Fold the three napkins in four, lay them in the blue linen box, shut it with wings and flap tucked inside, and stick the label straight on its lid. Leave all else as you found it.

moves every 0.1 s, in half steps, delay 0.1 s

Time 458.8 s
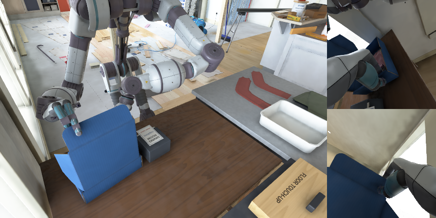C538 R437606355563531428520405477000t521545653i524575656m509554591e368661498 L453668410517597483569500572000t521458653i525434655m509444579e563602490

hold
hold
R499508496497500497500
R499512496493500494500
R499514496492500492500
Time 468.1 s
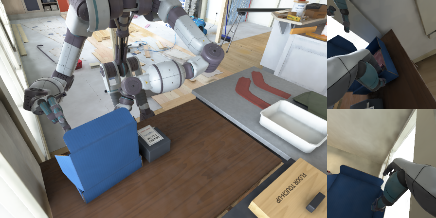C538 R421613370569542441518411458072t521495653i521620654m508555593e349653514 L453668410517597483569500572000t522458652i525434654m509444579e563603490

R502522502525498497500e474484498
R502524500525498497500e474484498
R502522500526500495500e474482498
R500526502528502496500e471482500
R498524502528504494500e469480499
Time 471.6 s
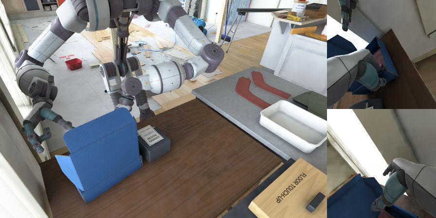C538 R411623366579537450452486413072t521495653i521620654m508555593e314623508 L453669410517597483569500572000t522458653i525434654m509444579e563603490

L500510498
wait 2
L500506498t502493498i501506498
Lt500498500i500501500
L500504500t500501500i500499500
hold
Lt500501500i500499500
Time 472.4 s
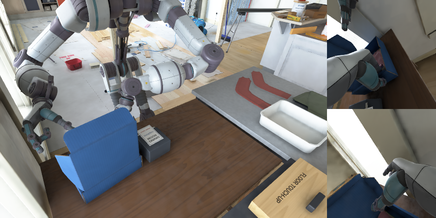C538 R411623366579537451452486413072t521495653i521620654m508555593e313622508 L453669410518597483569500572001t521460653i525433655m509444579e563603490

L500498498i500499500
L500484498t500504500i499496500
R500500500 L500470498t500508499i498488499m500502504
L500458498t500510500i498485500m500501504
L500458500t500511500i498485500m500501509
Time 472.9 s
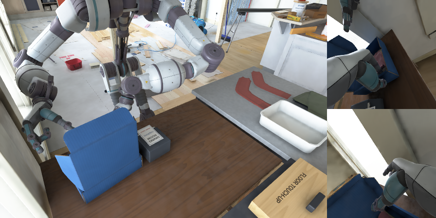C538 R411623366579537451452486413072t521495653i521620654m508555593e313622507 L453666410518597483569500572007t521464653i524428654m509444579e563602490

L500458500501496504500t500510500i498488500m500500505
L504460501502494509500i499492500e512484501
L514462503505488513500t500503500m500501505
L523464507506484518500t500499500
L532466511507482522500m500500505
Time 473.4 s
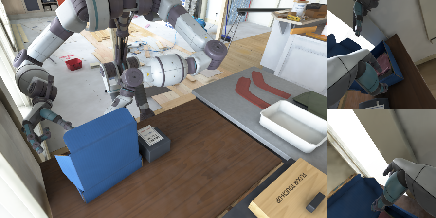C538 R411623366579537451452486413072t521495653i521620654m508555593e313622508 L453656410513598485566502575028t521477653i522410654m509446587e566598490

L542466514509480523500
R503500497500500498500 L550464513509480523500
R506502493 L554466514509480525500
R507502489500498498500 L555466512507478524500e546504560
R508502490 L553466510509478525500m500500501e541502554
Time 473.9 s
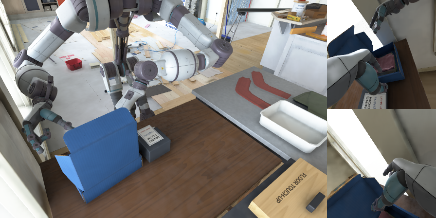C538 R412623365579537451452486413072t521495653i521620654m508555593e314623507 L463647413496600493552508585027t521475653i522409654m509446592e577600502

R508500490498498500500 L545462502509478525500e533500546
R508504490498498500500 L541460493508478526500e526502539
R507502489498498498500 L538454484509478525500
R507504487500498498500 L539454480509478525500
R509502486498498498500 L541452472509478525500
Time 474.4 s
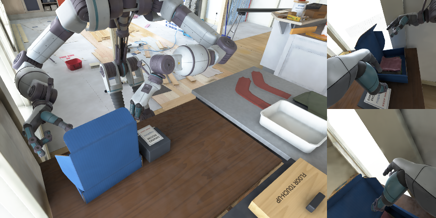C538 R414624363580535452454486412072t521495653i521620654m508555593e314623504 L474637413475597498532510594027t521475653i522409654m509446593e585600513

R511502486498496498500 L542454468507480524500
R511504488 L543456464507480524500
R511504486500498498500 L539460464507480524500
R511506486498498498500 L537470463507480522500
R511504486499496496500 L531476462506480520500e502500502
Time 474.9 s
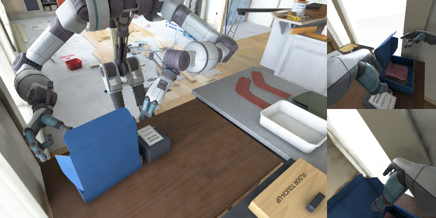C538 R416624359582534454455486412072t521495653i521620654m508555593e315624500 L483625405456590498513508599027t521475653i522409654m509446593e588600517

R509504488 L525482454504480517500
R509504488498498498500 L516484448503482515500
R510506490498498498500 L509488443503484513500
R510504490498496498500 L503488441503484513500
R508504490 L495492448501484513500
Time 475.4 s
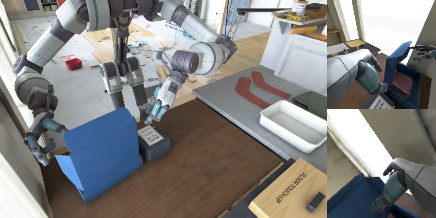C538 R419625356584531455457486411072t521495653i521620654m508555593e317626496 L488620393443582494496504600027t521475653i522409654m509446593e585601514

R508504492 L489498459501484513500
R512504494 L484504472500488508500
R511502496 L479510483501492504500
R511502498 L475524492
R509502498 L474534498e484518497
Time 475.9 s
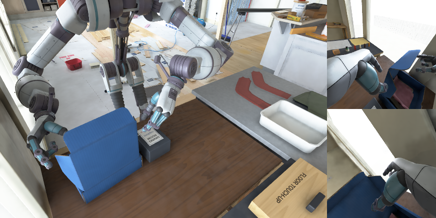C538 R422626354585530456458486410072t521495653i521620654m508555593e319627494 L485619384437577490485501599027t521475653i522409654m509446593e579604509

L482528500e492512500
L494510501
hold
L500500502
hold
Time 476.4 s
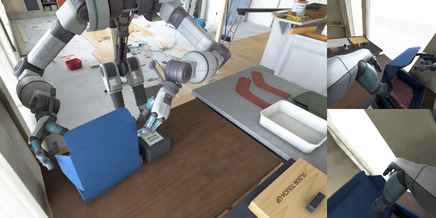C538 R423626354585530456458486410072t521495653i521620654m508555593e320628493 L481624383437577489485501599027t521475653i522409654m509446593e577607508

hold
R503500503 L498498498498502500500
R508498508e502502500 L497496497498504498500
R512498511e502504502 L496496499498506498500
R510498512e503504505 L494496501
R508500512e505506507 L494498501498504498500
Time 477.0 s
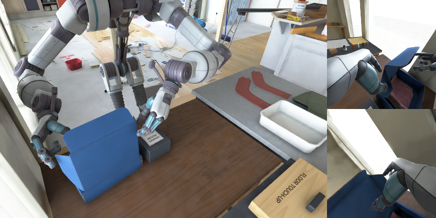C538 R424626355585530456458486410072t521495653i521620654m508555593e320628493 L481623383438578490487502599027t521475653i522409654m509446593e577606507

R506498512e505504507 L494496501498504498500
R504500509e503504507 L494498501498504498500
R502500509e501502506 L494498501498504498500
R500500510e498500508 L493500505497500495500
R500500510e498498510 L492500506495496497500
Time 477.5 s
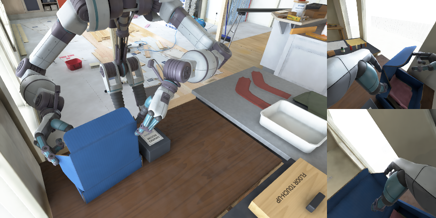C538 R425626358585530456458486410072t521495653i521621654m508555593e321629495 L479623383439579491490504599027t521475653i522409654m509446593e577605506

R497502512e495498511 L490500508493494496500
R495504513 L490502508493494496500
R493506515 L488504510493494496500
R493504515 L487500511493492496500
R493506515 L487502511493492496500
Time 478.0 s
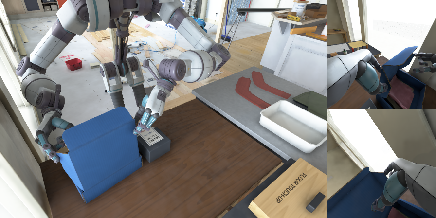C538 R425627361585530456458486410072t521495653i521621654m508555593e320629499 L477623385442580484486509599027t521475653i522409654m509446593e576609508

R492506517500498500500 L487504513493492496500
R492506517i501500501 L487504513493494496500
R493506515 L485504513493494494500t501500501e492516508
R493508515 L485506513493494494500e490518508
R493508515i500498500 L485504511491492494500e488520508
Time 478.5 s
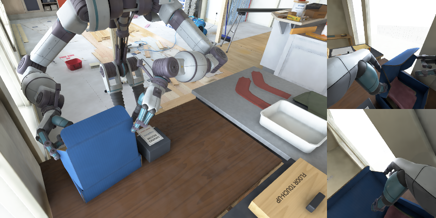C538 R423628365585531457459486410073t521495653i522622655m508555593e319628503 L474624388446581476481516597026t521475653i522409654m509446593e574614511

R493510515500498500500 L485506511491492496500
R495506515i499498500 L485504511491494494500t501500500
R495508515 L485506511491494494500
R495510515 L485506511491494494500
R495510513498500502500 L485510511491494494500
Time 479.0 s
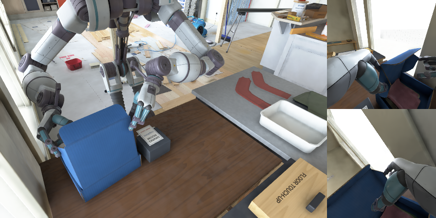C538 R421630368585530458460486409072t521495653i521621655m508555593e318628508 L471625390452581466476525594027t521475654i522409654m509446593e571619512

R497508514498498502500i500498500 L486506509491494494500
R497510514 L485508511491494494500t501500499
R495510513 L486508509491496494500
R495510511 L486508509491496494500
R495508511 L486508509491494494500
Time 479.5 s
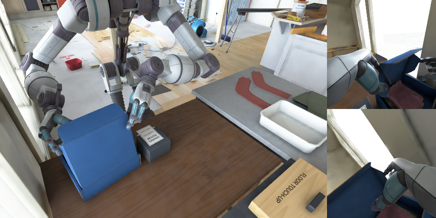C538 R420632372585531458461485409072t521495653i521621654m508555593e318628512 L468626393457580458473533590027t522475653i522409654m509446593e567625515

R495510511500498500500i500498501 L486508509491496494500t500498500i500502500m500500499
R495510511 L486508509493496494500t500494500i501506500m500500497
R495510511498498500500 L486508507494498492500t500491499i501509499m500501496e491510502
R496510509498498500500 L486508507494498492500t500493499i501508499m500500496e491508502
R496510509 L488510506494500492500m500500496
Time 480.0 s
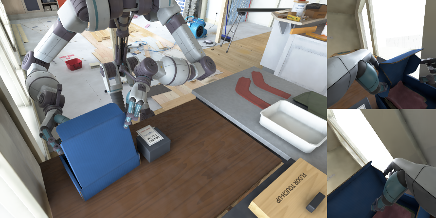C538 R419635375586530458461484409072t521495653i521621655m508555593e318628516 L465628395463579451472541587022t521471653i522411655m509446590e563630517

R496510509500498502500 L488510508494500492500t500499500i500503500m500500496
R496510509 L488510508494500492500t500500501i500501500m500500496
R496510507500496500500 L486510507494498492500t500501501m500499497
R496510507i500498500 L487510505495498493500t501502501i500499500m500499500
R496510507 L487510503495498493500m500500502
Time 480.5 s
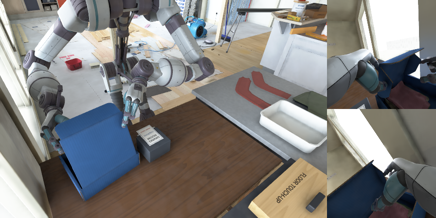C538 R418637377586531459463483409072t521495653i521621655m508555593e318627519 L463630396469578446474548584019t521469653i522413654m509446584e561633518

R496510507498498500500 L489510504495500493500t501502500m500500504
R498508508 L490510506495500495500
R499506504 L493506505497500497500m500500503
Lm500500502
Li500501500m500500502
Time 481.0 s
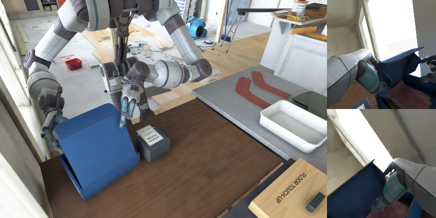C538 R417639379587530460464483408072t521495653i521620655m508555593e318627521 L461631397473577443476552582022t521471653i522411655m509446588e558635519

L500502498t501501500
Ri501499500 Lm500500501
R500502502 L498502500498500498500
R497504503502498500500 L495504503497500495500m500500501
R495506505 L492508506495500495500i500501500
R495506505502498500500i500498501 L492508506493498494500
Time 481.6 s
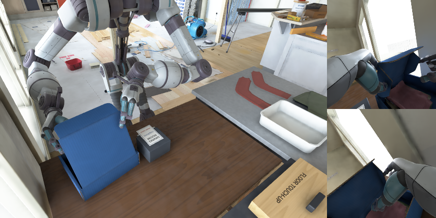C538 R417640379587530461465483408072t521495653i522621654m508555593e317627521 L461632398474577442477554581023t521472653i522411655m509446590e558635519

R495506505502498498500 L492510508493498494500e495506503
R495506505504498499500 L490508508494500492500e496504501
R495508505i499498501 L492510506495500493500
R495508505502498498500 L490510506495500493500
R495510505502498498500 L490510506494500492500
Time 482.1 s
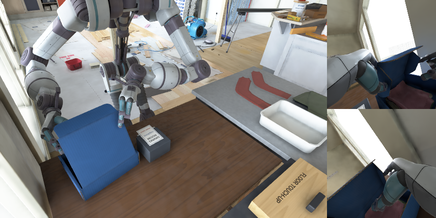C538 R416641381588531463466486407072t521495653i521621655m508555593e315624521 L459634399479575437479559578023t521472653i522410655m509446591e557637520

R495508505504498499500i500497500 L490510506492500492500
R495510505 L492512506492498492500
R495510505502498498500 L492512508494498492500
R492512506502498498500i501498500 L490514508494500492500
R492510506504496499500 L490512508492500492500
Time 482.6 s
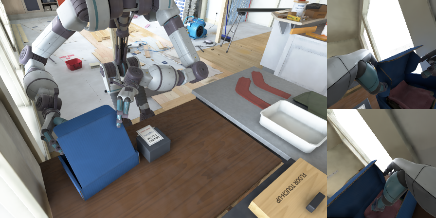C538 R414644382589530465467488406072t521495653i521620655m508555593e313622522 L457636401484572433483565574023t521472653i522410655m509446591e554640523

R493510505i501499500 L492514508492500492500e494508509
R495510505504498499500 L492514508492498492500e494508507
R495512505504498499500 L492516506492498492500
R495512505504498499500 L492516508492500490500
R495512505502498498500 L492516506492500490500
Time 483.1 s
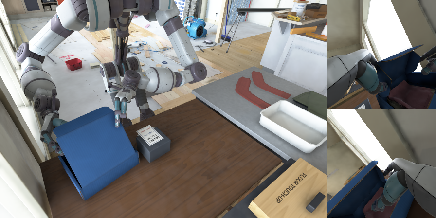C538 R413646383589531468469492405072t521495653i521620654m508555593e311618521 L455639403490568427487572568024t521472653i522410655m509446591e553642525

R495512505504498499500 L492516506492500492500
R495512503504496499500 L492516508492498492500
R495510503i500499501 L492516506492498492500
R495512503502498498500 L492516506492498492500
R495512503504498499500 L492516506492500492500
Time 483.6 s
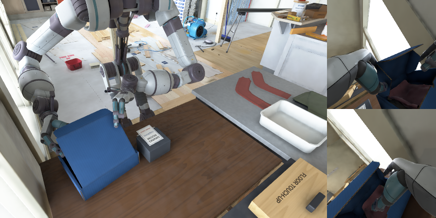C538 R411649385590531470470495405072t521495653i521621655m508555593e309615520 L454642405496563422492577563024t521472653i522410655m509446591e550645527

R497512503 L495516505492500492500
R498512502502498498500 L495516503494500492500
R498512502502498498500 L495516505494498492500e497502503
R498510502 L495514505494498492500
R498510502504498501500 L497514503494500492500
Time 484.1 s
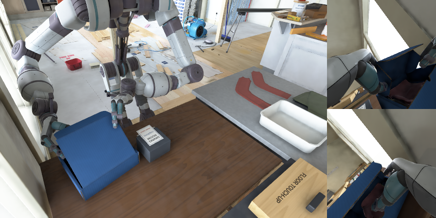C538 R410652385591530472472498404072t521495653i521621655m508555593e308614519 L452645406500557418497582557024t521472653i522410655m509446591e549647529

R498510502504498499500 L497514503494500492500
R498508502 L497514503493500494500
R498510502502498498500 L495514503495498495500
R500508502i501498500 L498514502495498495500
R500508502502496500500 L498512502495498495500
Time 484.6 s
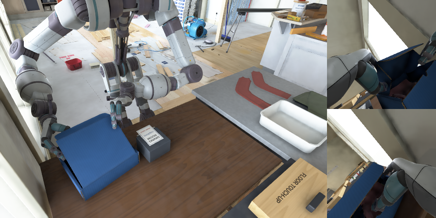C538 R410655386592530474473501404072t521495653i521621655m508555593e306612518 L452647407504553415501585553024t521472653i522409655m509446591e548648531

R500508502502498500500 L498512502495500495500
Ri501499500
hold
hold
hold
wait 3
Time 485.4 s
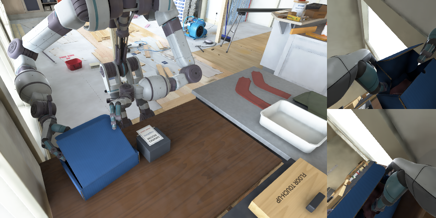C538 R410656386592531476474502404072t521495653i522621654m508555593e306611517 L451649407506550414504586550024t521472653i522409655m509446591e547648531

R500498500i500498501
hold
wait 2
R498500500 L502500498504504499500
R495500497 L504498499508508500500
R493500496 L504498499510510500500
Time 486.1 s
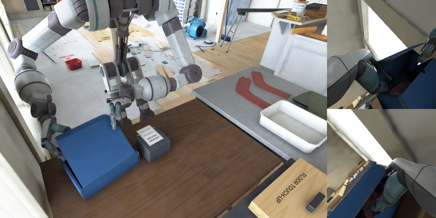C538 R409656386592531475474502404072t521495653i521621655m508555593e305611517 L451649407505551414504586551024t521472653i522409655m509446591e547648531

R493502496 L504498499511510498500
R495502497i500499500 L504498499511510498500
R495500497 L504496499513512499500
R494498499 L504498499513512499500t500499500e535470483
R494498499 L504496499513514499500
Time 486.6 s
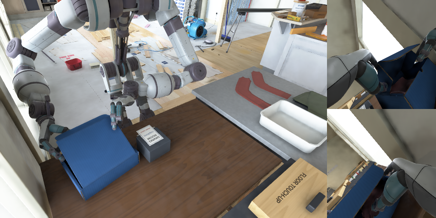C538 R408656385592531476474502404072t521495653i521621655m508555593e305609516 L452648408498559419510581558024t521473653i522410655m509446591e554643529

R496498501 L504496499515514499500
R495498505 L504496499516516500500
R493498513500502500500 L504496499517516498500
R489498520500504500500 L504496499517516498500
R486498528500506500500 L505494497517516498500t500503500i500499500m500500502
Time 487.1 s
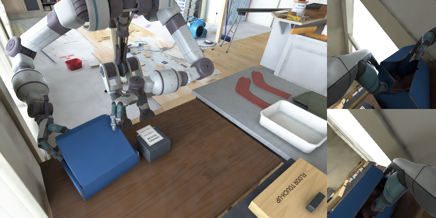C538 R406655386592531475473502404072t521495653i521621655m508555593e304608517 L453648408490568427519573566024t521472653i522410655m509446591e563634524

R483498531 L505496497517518498500
R483498531500504500500 L507496497517516498500e541436464
R483498529500504500500 L505496497516516500500
R486496528500506500500 L503498497515514499500
R490494526500506500500 L503500497513512499500
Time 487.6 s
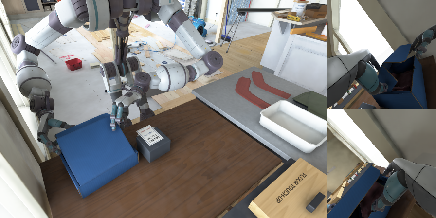C538 R402655393591531471469502405072t521495653i521621655m508555593e305608528 L453647408482577439530563572027t521475653i522409655m509446593e572621517

R492496525500506500500 L502500498513510499500
R492496525500506500500 L502500498511510498500
R493494523i500501500 L500500498511510498500
R493496521500504500500 L500502498510510500500i500502499
R496494520500504500500 L500500498508508500500
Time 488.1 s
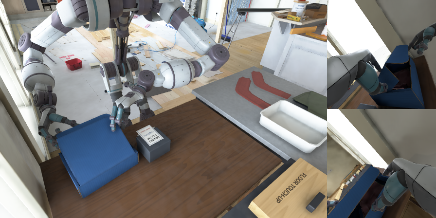C538 R400654399589531467464502407072t521495653i521620655m508555593e308609539 L454647408478583449537556574028t521475653i522408655m509446593e577610511

R496496520500504500500 L500502498508508500500
R496494520500504500500 L500502500509508498500i500502500
R496496518 L500502498509508498500
R497498512
Li500503500
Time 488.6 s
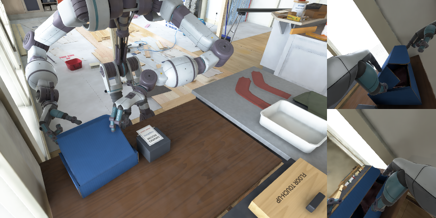C538 R399652404588531464461502408072t521495653i521621655m508555593e310609547 L454648408475586456543550575027t521475653i522408654m509446593e580602507

hold
hold
Li500502500
R500500498 B499500500
R503500497 L503502497 B498500500
R506500493 L506502493 B496500500
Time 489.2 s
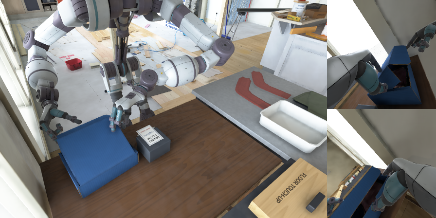C538 R399652404588531464461502408072t521495653i521621655m508555593e310608547 L454648408475587457544550575027t521475653i522409655m509446593e580600506

R506500491 L506502491 B495500500
R507500489 L508500490e503490495 B493500500
R509500488 L509500486e503488495 B492500500
R512500484 L512500484e503488495 B490500500
R515498481 L512500482e503490497 B489500500
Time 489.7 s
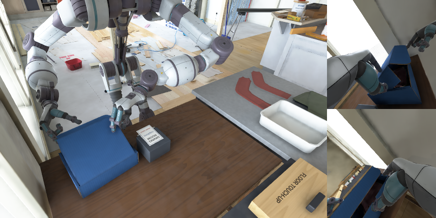C538 R399652404588531464461502408072t521495653i521621655m508555593e309610547 L454648408475587457544550575027t521475653i522409655m509446593e579599508

R515500479 L515502481e503490495 B487500500
R515500479 L515500477i500502500e503488495 B486500500
R515500477 L515500477e501488494 B485500500
R518500475 L518500475e501486494 B484500500
R520502474e507520471 L520502474e501486494 B484500500
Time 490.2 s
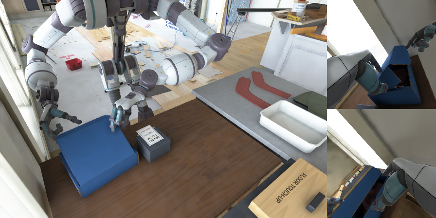C538 R399652404588531464461502408072t521495653i521621655m508555593e306614546 L454648408475587457544550575026t521475653i522410655m509446593e576596512

R521500472e507520469 L521500472e502486492 B483500500
R521500472e507518469 L521500472i500501500e502486492 B483500500
R521500472500502500500e507518469 L521500472e502486492 B482500500
R521500472e507518467 L521500472e502486492 B482500500
R521500470e507518467 L521500470e500486492 B481500500
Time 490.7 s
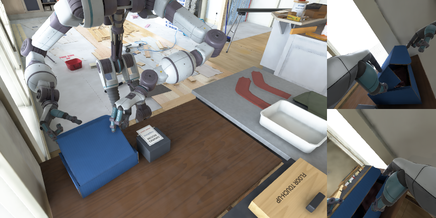C538 R399652404588531463461502408072t521495653i521621655m508555593e303619545 L454648408475587457544550575027t521475653i522410655m509446593e571593517

R521500470500500500500e509518467 L521500470e500486492 B482500500
R521500472e509518467 L521500470e500486492 B482500500
R521502472e509516469 L521502472e500488490 B483500500
R519500471e509516469 L520502474e500486492 B483500500
R518498473 L518500473i500501500e500486492 B484500500
